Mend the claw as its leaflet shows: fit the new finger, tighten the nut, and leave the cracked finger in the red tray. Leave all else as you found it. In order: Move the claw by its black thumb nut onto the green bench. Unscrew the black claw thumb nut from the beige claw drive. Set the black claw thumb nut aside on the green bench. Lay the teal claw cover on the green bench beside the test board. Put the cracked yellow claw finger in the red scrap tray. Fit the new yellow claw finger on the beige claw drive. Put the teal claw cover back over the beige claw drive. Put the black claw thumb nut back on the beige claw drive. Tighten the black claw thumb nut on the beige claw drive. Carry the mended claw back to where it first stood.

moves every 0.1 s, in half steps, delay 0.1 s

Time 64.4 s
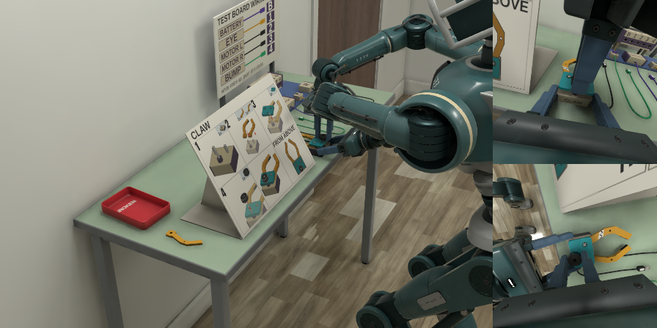C530 R548732694500600500407500537024e617660718 L547739695419539544547500588063e545674633

R501496502500396500500
R500498500500402500500
R500498500500436500500
hold
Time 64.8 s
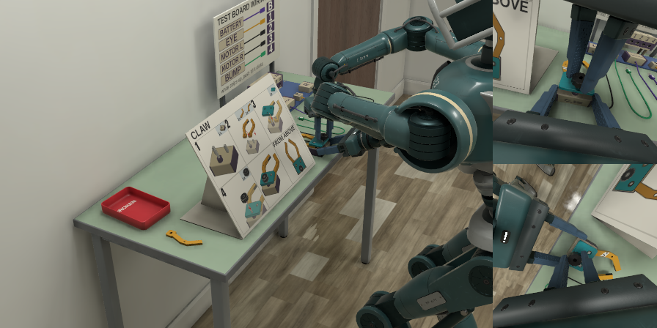C530 R548732694500600500405500468024e618661718 L548739695419539544547500588063e545674633

hold
hold
R500488500
R501472502500502500500
R502454509500510500500
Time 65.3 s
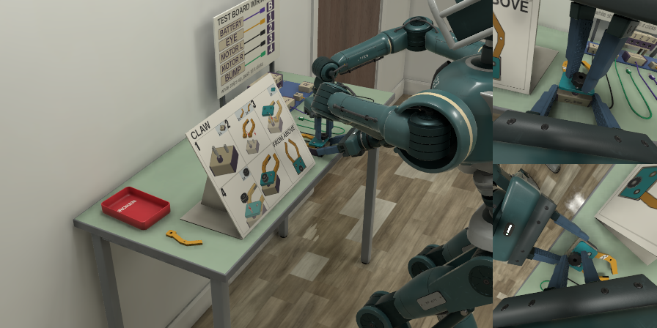C530 R548731694501600500407501464024e618661718 L547739695419539543547500588063e545674633

R504448518500520500500e511468504
R509462544500530500500e523476513
R514484570500536500500e533486520
R520500591500540500500e537500524
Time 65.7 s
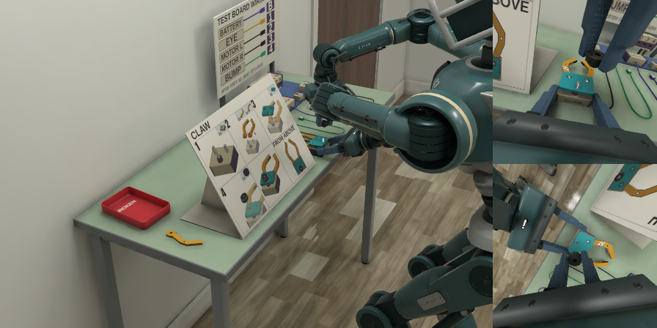C530 R550721701500600500402500480025e622655721 L547739695419539543547500588063e545674633

R523506601500540500500
R524512605500540500500
R522516602500540500500
R517532580503540500500
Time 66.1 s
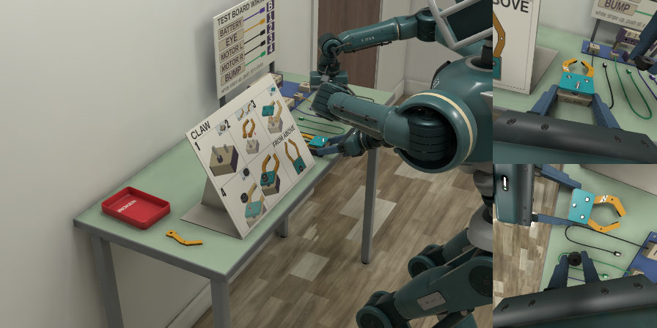C530 R554722719500600499400500505025e628657724 L547739695419539543547500588063e545674633

R512552557503538500500
R507566528500532500500
R503568510500524500500
R501560502501514502500
